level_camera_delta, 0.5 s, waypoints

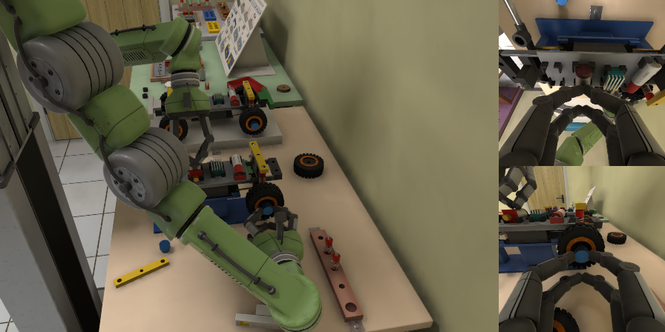R 38 595 642, -13 19 97, 99 -1 13, 16, tips 17 -16 146, 18 16 146, -18 6 142, -18 -6 142. L -119 497 719, 10 82 -56, 98 0 18, 0, tips 18 8 147, 18 -4 144, -18 -5 147, -18 7 147. Base. Camera 670, 0 58 81, 100 0 0

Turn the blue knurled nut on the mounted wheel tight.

R487491499480521623485t501513495i500480491m500492496r500508497 L500511501500500500500t500494497i500507499m500510495r500490495 B500500500
